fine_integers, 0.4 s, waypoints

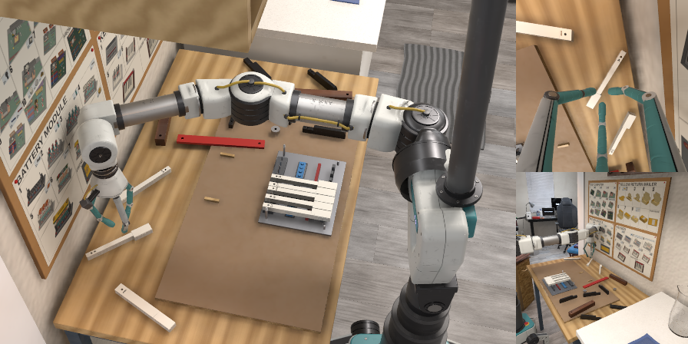R 752 -137 78, -1 1 -100, 54 -84 -1, 27, tips 0 -20 200, 17 10 199, -17 10 200. Base. Camera 367 888 1513, 3 -64 -77, -100 -3 -1
75192,-13711,7808,-30039,-8822,147,2749,0,-2027,19955,1746,1036,19938,-1693,1038,19954,0,0,0

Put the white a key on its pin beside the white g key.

76478,-13324,1645,-30140,-8815,-56,2746,0,-2032,19952,1757,1032,19933,-1675,1048,19963,8,-18,1
